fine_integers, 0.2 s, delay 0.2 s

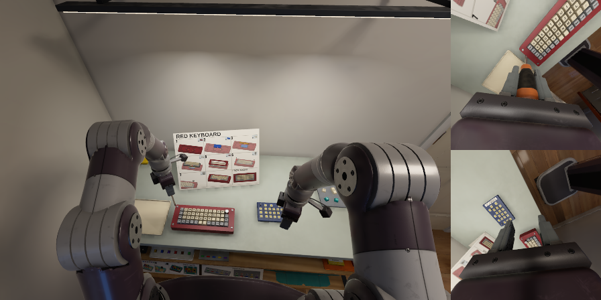R 357 -182 1111, -1 0 -100, -94 33 1, 50. L 475 260 1067, 0 0 -100, -86 -52 0, 30. Base. Head 4 45. Camera 24 5 1769, 70 4 -71, 6 -100 0
35736,-18241,111116,18156,-25569,-85,5038,47519,26034,106750,-27351,15430,-50,3032,0,0,0,615,7934

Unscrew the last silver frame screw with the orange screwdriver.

35722,-18241,111118,18161,-25576,-93,5038,45995,26088,106545,-18225,25596,-58,0,-10,-3,-1,615,7934
